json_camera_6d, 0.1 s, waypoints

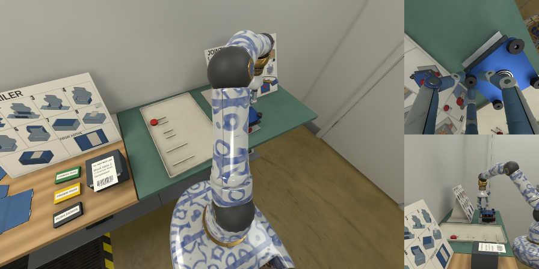R 211 -160 762, 0 61 80, -69 58 -44, 28, tips 0 -22 147, 19 11 147, -19 11 147. Base. Camera 613, 0 -60 -80
{"arm": {"position": [0.211, -0.160, 0.762], "rotation": [0.724, 0.548, -0.419, -0.690, 0.576, -0.438], "gripper": 0.028, "thumb": [0.000, -0.022, 0.147], "index": [0.019, 0.011, 0.147], "middle": [-0.019, 0.011, 0.147]}, "base": [0.000, 0.000, 0.000]}

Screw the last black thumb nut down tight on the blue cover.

{"arm": {"position": [0.211, -0.160, 0.761], "rotation": [0.716, 0.555, -0.423, -0.698, 0.570, -0.433], "gripper": 0.026, "thumb": [0.000, -0.020, 0.147], "index": [0.017, 0.009, 0.147], "middle": [-0.017, 0.009, 0.147]}, "base": [0.000, 0.000, 0.000]}
